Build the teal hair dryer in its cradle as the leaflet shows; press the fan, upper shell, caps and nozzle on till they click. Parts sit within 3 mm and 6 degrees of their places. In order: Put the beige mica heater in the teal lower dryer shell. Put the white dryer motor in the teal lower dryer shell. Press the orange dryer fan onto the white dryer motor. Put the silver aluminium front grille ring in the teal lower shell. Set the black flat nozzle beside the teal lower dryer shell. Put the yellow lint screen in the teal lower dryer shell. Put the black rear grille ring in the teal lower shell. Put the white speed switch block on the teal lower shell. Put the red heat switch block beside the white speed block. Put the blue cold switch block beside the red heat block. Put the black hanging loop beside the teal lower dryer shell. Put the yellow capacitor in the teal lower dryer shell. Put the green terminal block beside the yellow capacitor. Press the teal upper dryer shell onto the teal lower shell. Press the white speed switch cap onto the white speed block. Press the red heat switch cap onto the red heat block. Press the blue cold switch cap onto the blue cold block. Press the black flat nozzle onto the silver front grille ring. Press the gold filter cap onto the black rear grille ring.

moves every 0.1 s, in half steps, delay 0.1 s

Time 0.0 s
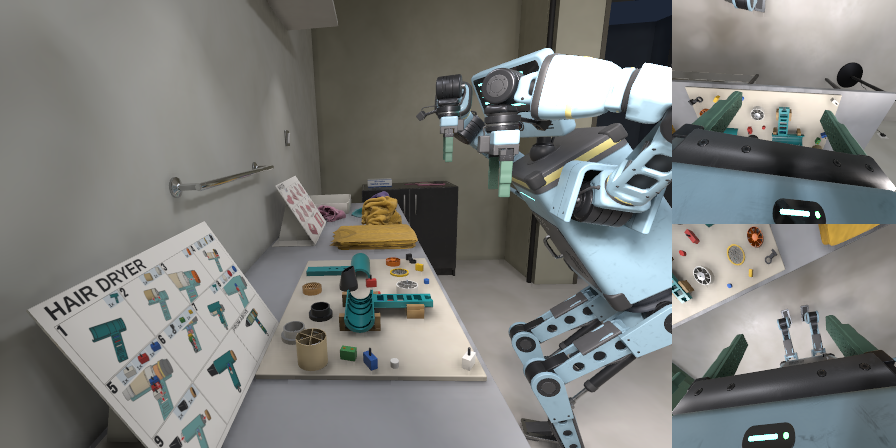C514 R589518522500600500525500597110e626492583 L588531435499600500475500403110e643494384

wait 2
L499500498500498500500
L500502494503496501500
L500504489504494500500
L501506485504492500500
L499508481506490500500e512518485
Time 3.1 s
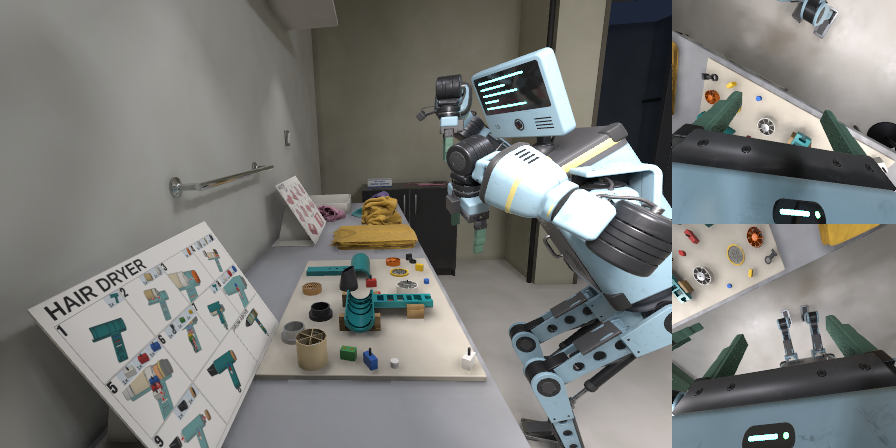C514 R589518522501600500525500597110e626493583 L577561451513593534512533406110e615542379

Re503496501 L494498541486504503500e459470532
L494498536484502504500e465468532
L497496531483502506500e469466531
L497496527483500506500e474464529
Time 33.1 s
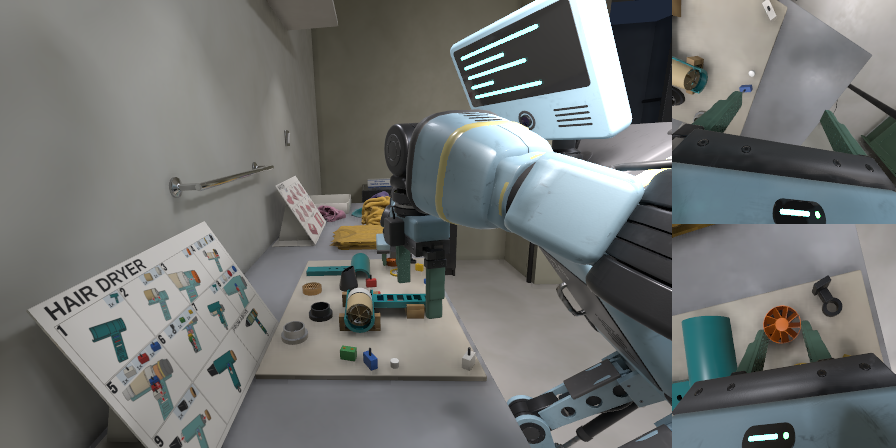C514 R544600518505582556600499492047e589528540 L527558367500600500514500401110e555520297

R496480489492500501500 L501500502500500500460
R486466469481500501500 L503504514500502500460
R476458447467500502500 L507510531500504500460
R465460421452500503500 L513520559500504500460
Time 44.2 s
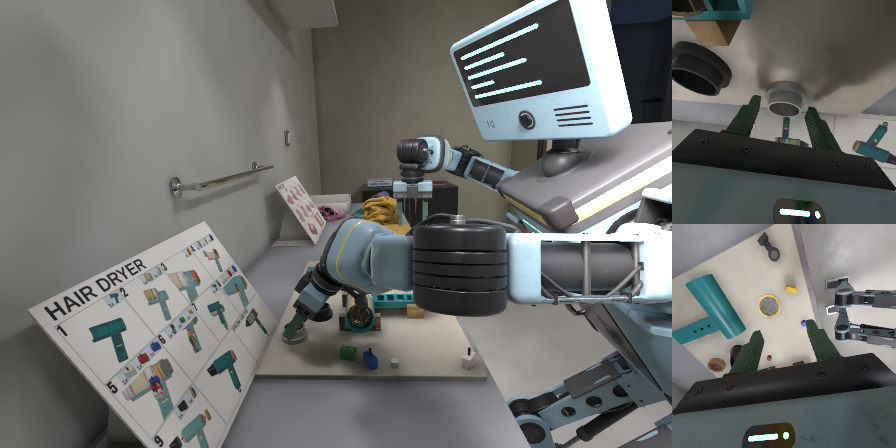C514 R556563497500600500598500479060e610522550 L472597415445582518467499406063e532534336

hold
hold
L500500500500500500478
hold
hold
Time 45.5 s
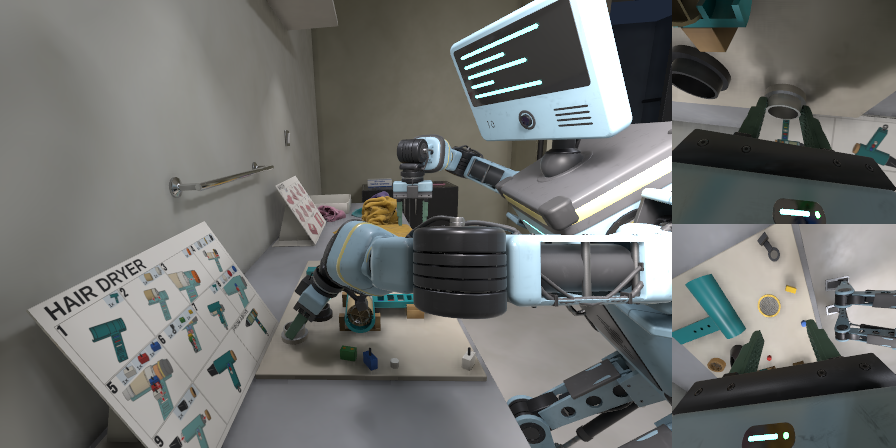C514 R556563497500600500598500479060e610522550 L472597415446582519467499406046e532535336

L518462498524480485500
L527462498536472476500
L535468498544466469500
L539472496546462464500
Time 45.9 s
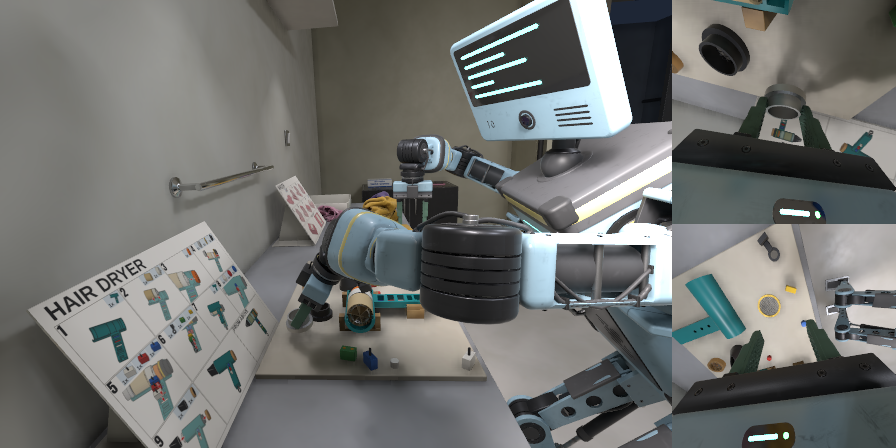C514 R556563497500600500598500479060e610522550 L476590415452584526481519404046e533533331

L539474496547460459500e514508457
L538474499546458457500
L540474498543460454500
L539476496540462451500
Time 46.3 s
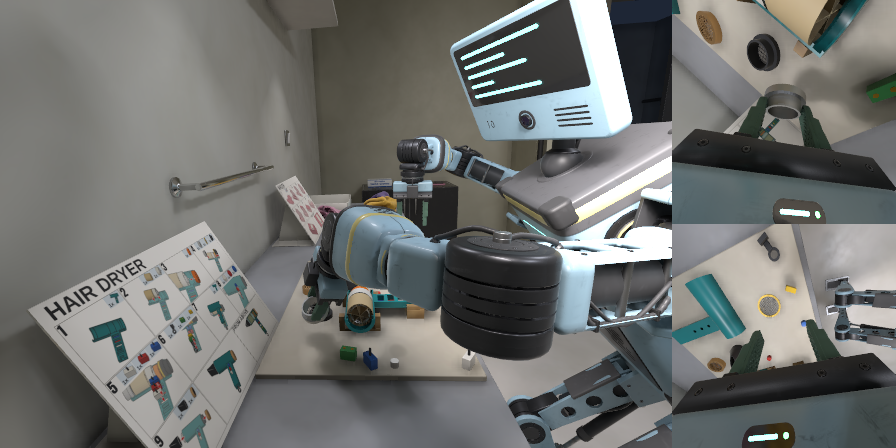C514 R556563497500600500598500479060e610522550 L484584414466584544520551417046e536535321

L539476496537462450500
L540476498534462449500
L540478498534464447500
L539478496532464443500
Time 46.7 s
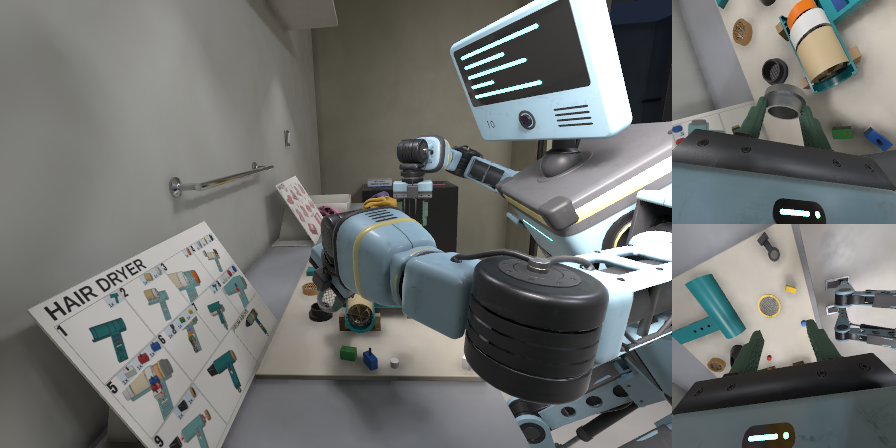C514 R556563497500600500598500479060e610522550 L494578414484577561567554449046e540540311

L538480494530466442500e517512470
Re502494499 L539482496527468441500e519510470
L539488496525470442500e516516475
L533504496520476450500e514522480
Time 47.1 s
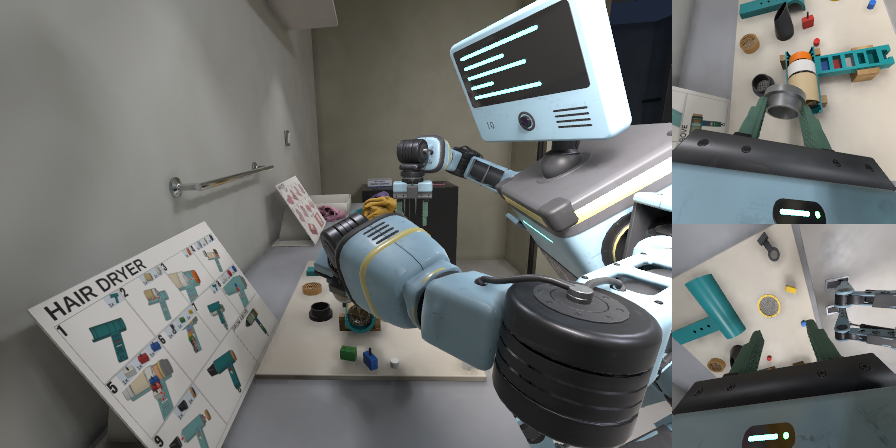C514 R556563497500600500598500479060e610522550 L501574413497568573592530476046e543542306

L526526497514482458500e513528482
L514542497509490473500e510528488
L506554498506496487500e505528496
L502546499
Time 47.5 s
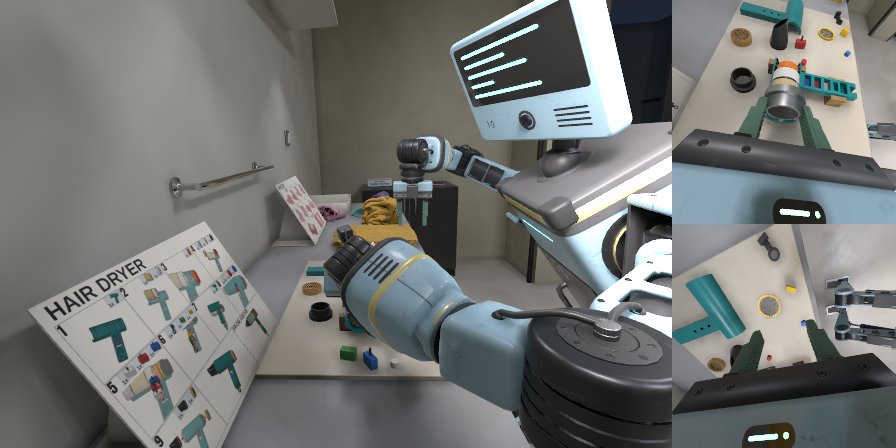C514 R556563497500600500598500479060e610521550 L507579412505559581600502492046e546547302

L502534499
L500516500
L500506500
hold
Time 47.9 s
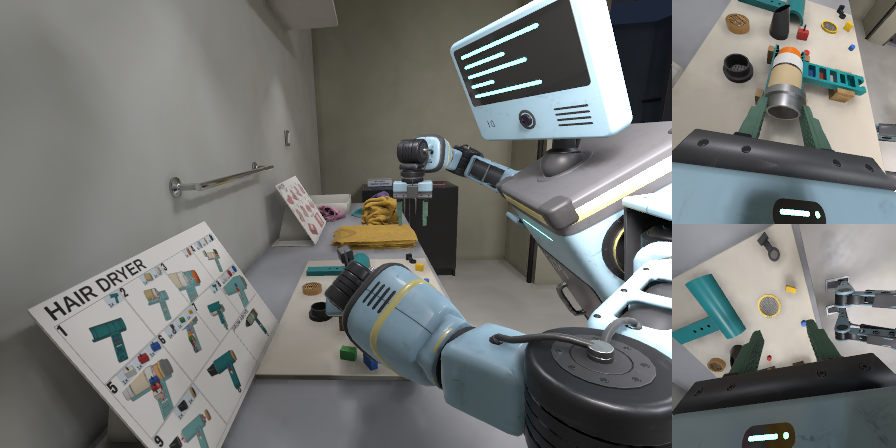C514 R556563497500600500598500479060e610521550 L507586412506557582600500492046e546551302

hold
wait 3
L499502503499500498500
L500506504
L500512504
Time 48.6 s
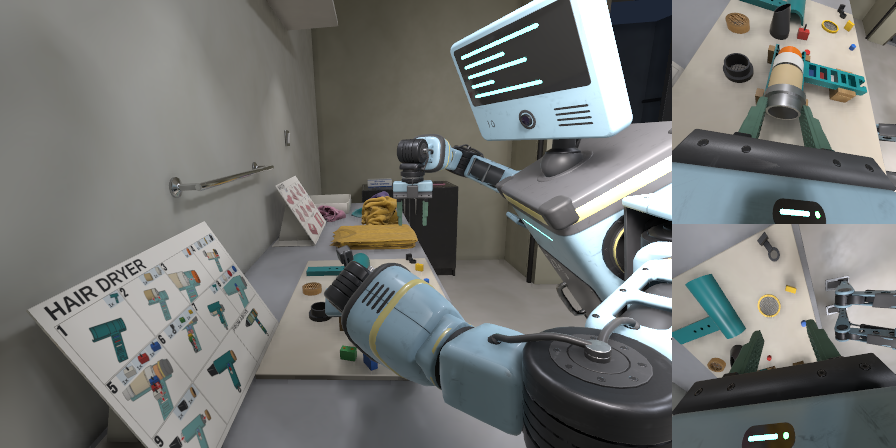C514 R556563497500600500598500479060e610521550 L507587412506558581600500492046e546551303

L501512504
L501508502
hold
hold
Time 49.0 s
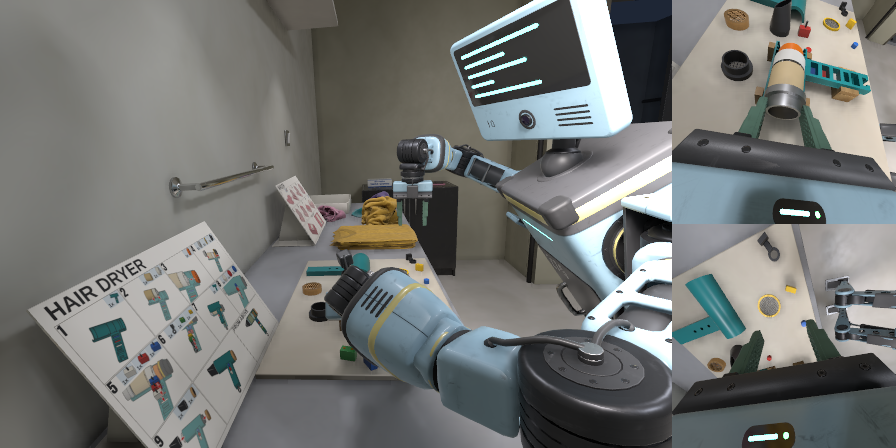C514 R556563497500600500598500479060e610521550 L507589413506558581600500492046e546552303

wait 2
L501502502
L501506502
L500508500
L500508500
L500506500
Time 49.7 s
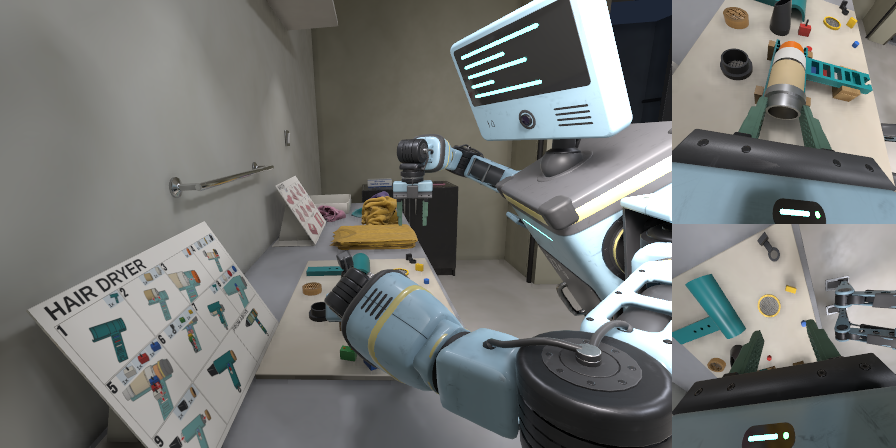C514 R556563497500600500598500479060e610521550 L507590413506558581600500492046e546553303

hold
hold
hold
L500504500
L500510500
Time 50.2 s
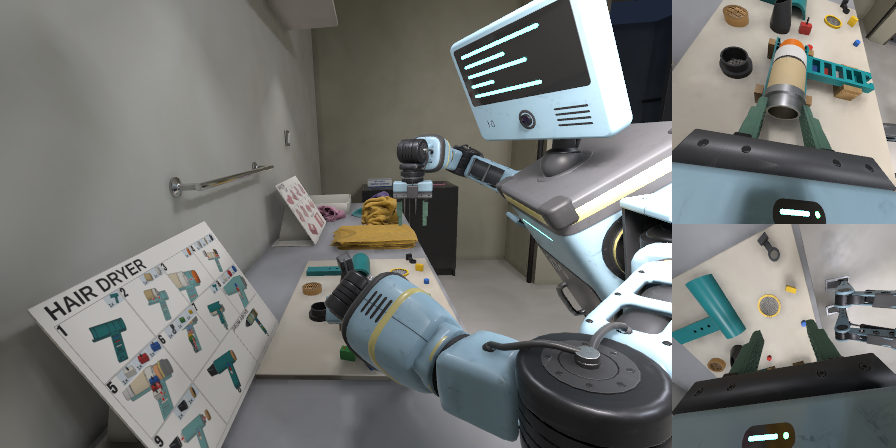C514 R556563497500600500598500479060e610521550 L507591413506558581600500492046e546553303

L500512500
L500510500
hold
hold
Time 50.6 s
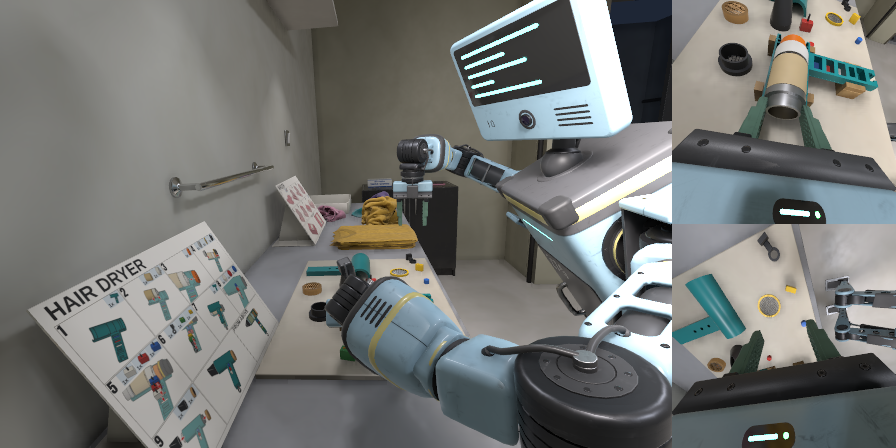C514 R556563497500600500598500479060e610521550 L507593413506558581600500492046e546554304

hold
L500500500500498500512
hold
L500500500500500500500
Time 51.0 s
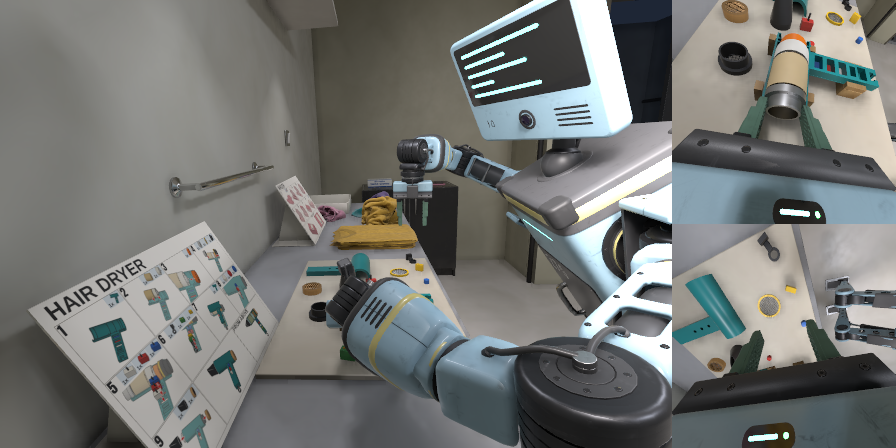C514 R556563497500600500598500479060e610521550 L507593413506558581600500493058e546554303

hold
hold
hold
R485502493500504500510 L502488499
R465506485500508500500 L501474497
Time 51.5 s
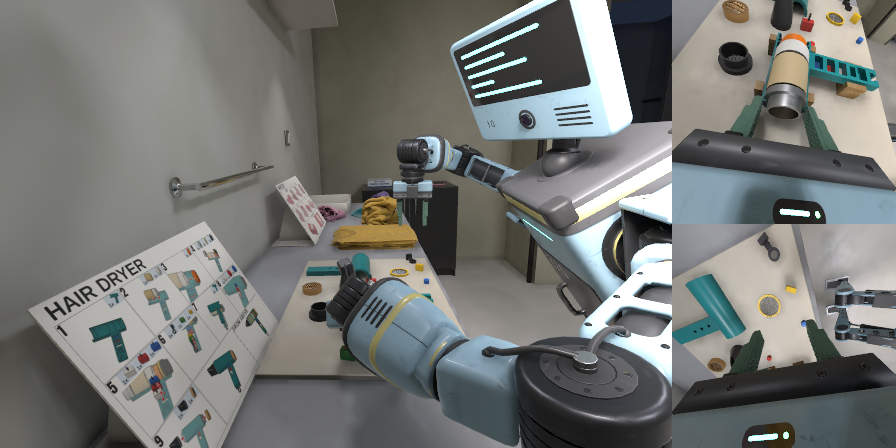C514 R556563497500600500598500479060e610521550 L507593413506558581600500493058e546554304

R439514474500512500500 L501456491496500500500
R416522463500516500500 L506442483489500500500
R399530456500520500500e417496448 L516434462477500502500
R390538456500522500500e412498436 L527436441465502502500
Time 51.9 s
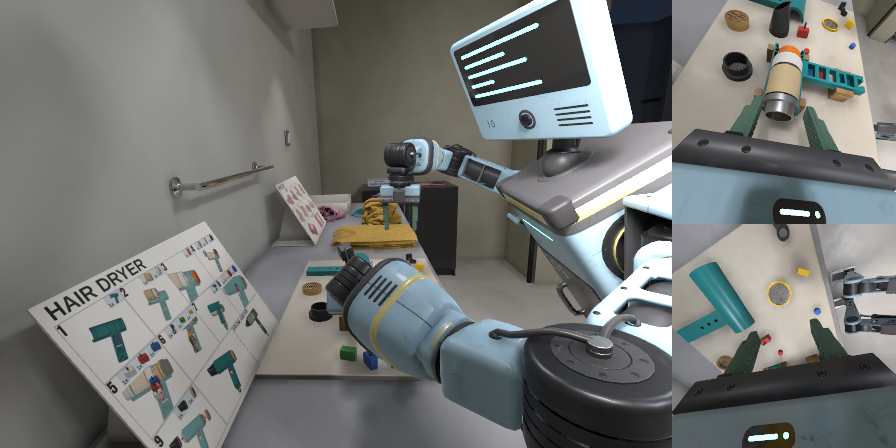C514 R540566491500600500595499469070e594520541 L509582410506562578600499493058e547546301

R389546454498522501500e416510433 L538442418452502503500e524424478
R392552455499522503500e418518428 L542448401442500504500
R401554458501520502500e429520428 L547454391436500505500
R416550463501516502500e439524433 L548462388434502505500
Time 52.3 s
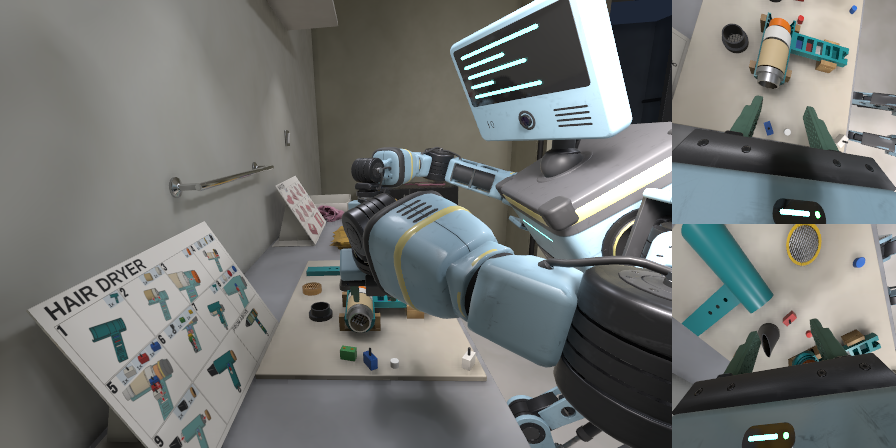C514 R519575482501600499589499455070e580522530 L515571394504583555600500493058e551534297

R437540474501512502500 L543470392437502504500
R460528485501508502500 L539476403443502502500
R480512492 L531484427458502501500
L521490454473502502500
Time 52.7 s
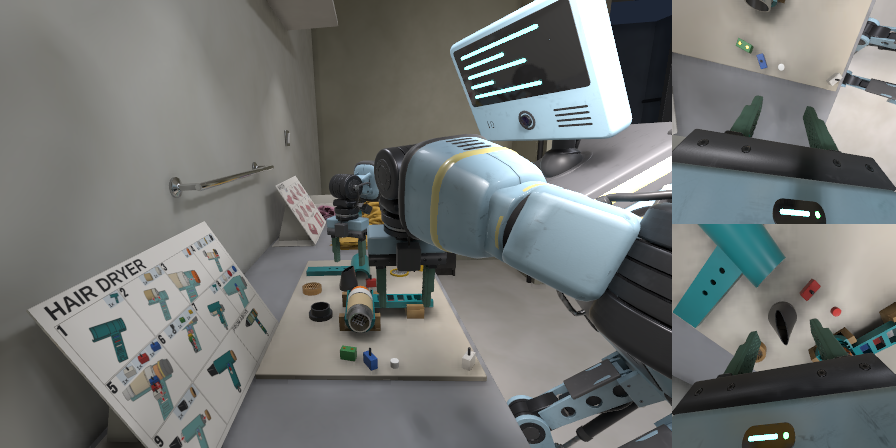C514 R505584476501600499585499447070e570526518 L525564372501599513600500492058e555524295

L511498477485500499500
hold
hold
hold
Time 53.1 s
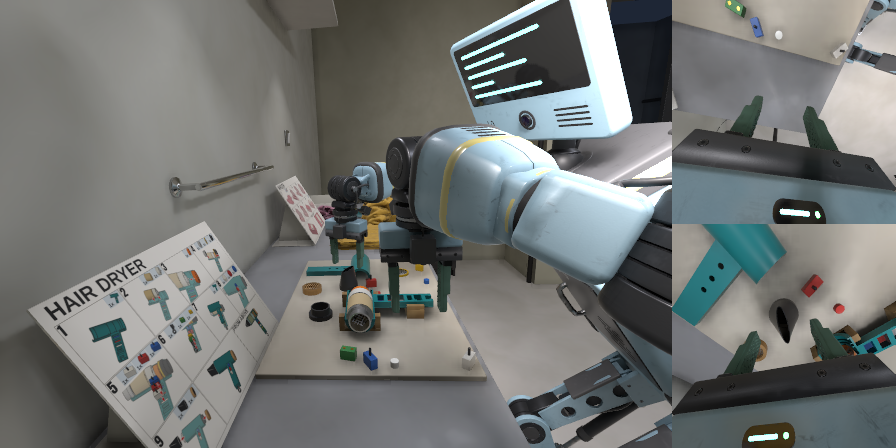C514 R505584476500600499584499446070e570527518 L527562365500600500600500492058e556523295

hold
R500512500500502500500
R500526500
R501544502498502501500
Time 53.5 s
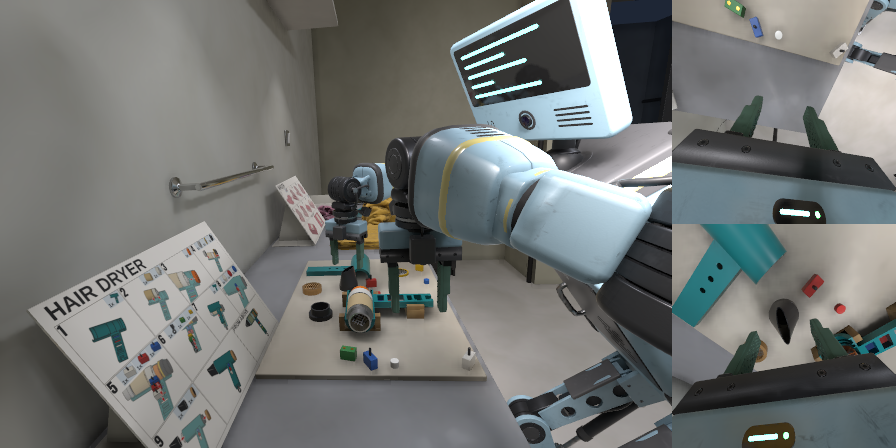C514 R505587476500600499584499446070e569528518 L527562365500600500600500492058e556523295

R501554502498502501500
R501558502
R499552498
R499540498
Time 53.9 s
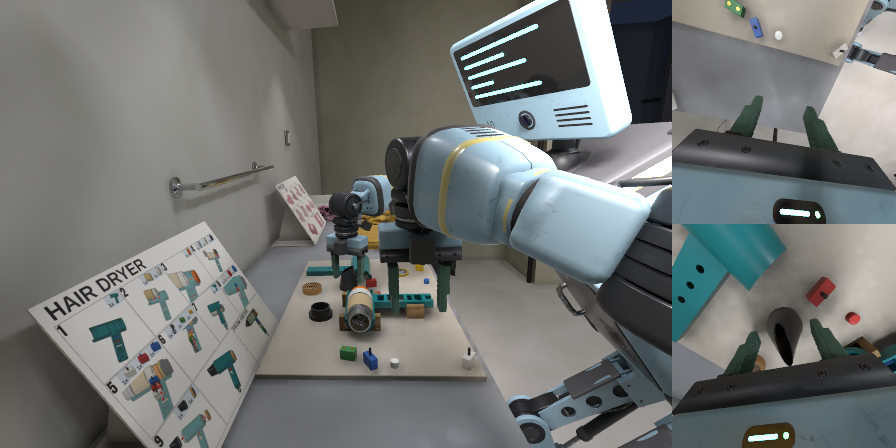C514 R505597476500600499583499445070e569533519 L527562365500600500600500492058e556523295

R502526499
R501512502
hold
hold
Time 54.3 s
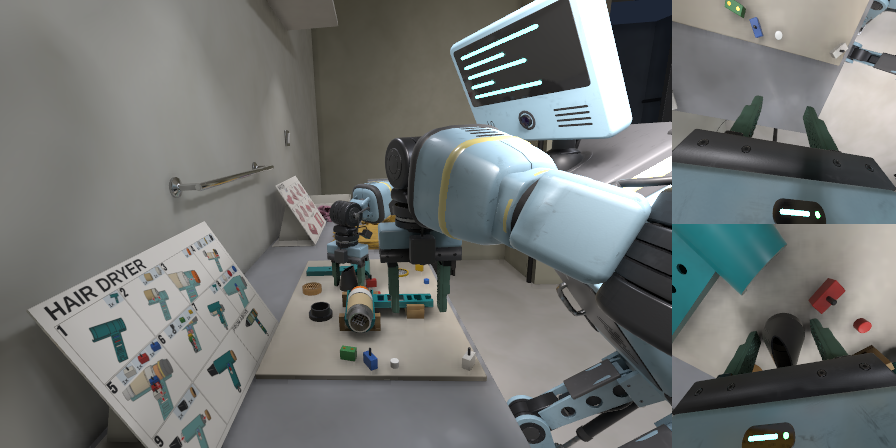C514 R505602476500600498583499445070e569536519 L527562365500600500600500492058e556523295

R500502500500500500472
hold
hold
hold
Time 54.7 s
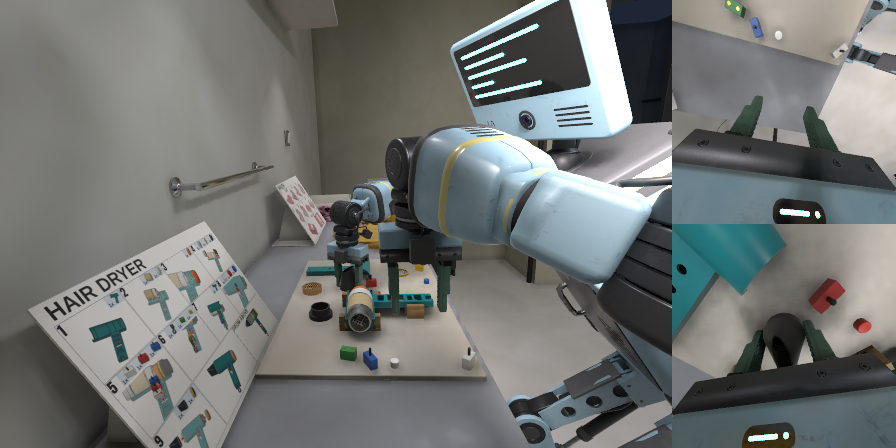C514 R505602476500600498583499445053e569536519 L527562365500600500600500492058e556523295

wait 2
R500488500
R501474497
R506458483500494500500
R517448466500484500500
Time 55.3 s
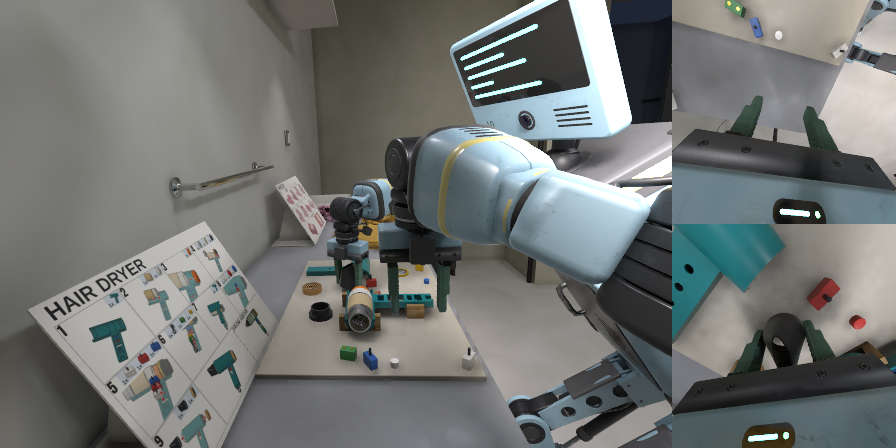C514 R505598476500600498584499445053e569535519 L527563365500600500600500492058e556523295

R533446439500474500500
R544450418500466500500e494464477
R552458400500458500500e487466464
R558466391499454498500
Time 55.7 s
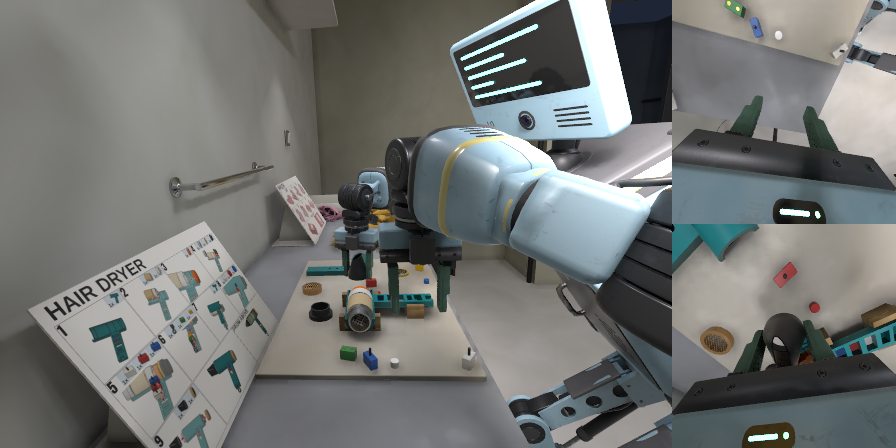C514 R513587461500600499594500465053e568528516 L527563365500600500600500492058e556523295

R559480389499454498500 L500500500
R559492389500454500500
R559506389500454500500
R560520390499454498500
